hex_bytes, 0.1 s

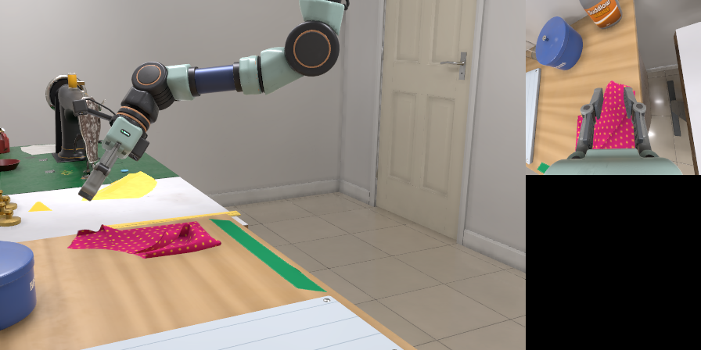R -303 268 1001, -42 72 -56, -39 41 82, 34. Base. Camera 357, 0 24 97, 100 0 0

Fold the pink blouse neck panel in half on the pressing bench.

79A6FF81E7837F075AA51800800800
